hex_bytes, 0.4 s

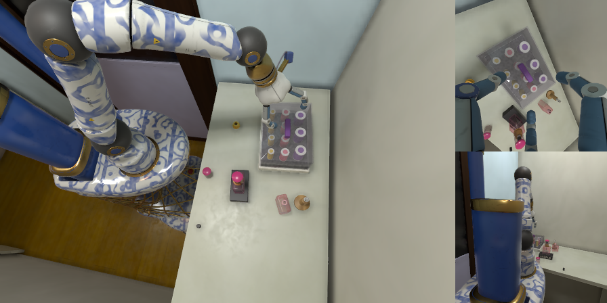R 103 586 353, 39 92 -4, 37 -19 -91, 93, tips 0 -54 147, 47 27 146, -47 27 146. Base. Camera 831, -10 93 36, 99 10 0

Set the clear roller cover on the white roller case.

done
